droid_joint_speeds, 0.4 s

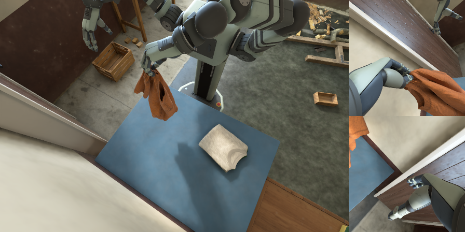R joints 169 44 52 89 83 -32 -51, 445 -302 1264, -1 7 -100, 100 1 -1, 81, tips 13 -10 103, 18 89 104, 3 90 105, -11 90 102. L joints 158 19 57 73 28 -45 -44, 511 10 1357, 22 -24 -94, -61 72 -33, 0, tips 14 -40 102, 17 -51 106, 2 -49 105, -11 -42 102. Torso joints 709. Base. Camera 737 241 1748, -30 -23 -93, -52 85 -5

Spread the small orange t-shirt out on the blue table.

[-0.14, 0.28, 0.14, 0.12, -0.21, -0.12, 0.30, 0.00, 0.001, 0.000, 0.003, 0.000, -0.002, 0.000, 0.000, -0.002, 0.000, 0.000, 0.000, 0.000, -0.10, 0.04, 0.00, -0.12, -0.23, -0.37, -0.29, 1.00, 0.000, 0.000, 0.000, 0.000, 0.000, 0.000, 0.000, 0.000, 0.000, 0.000, 0.000, 0.000, 0.000, 0.000, 0.000, 0.000]
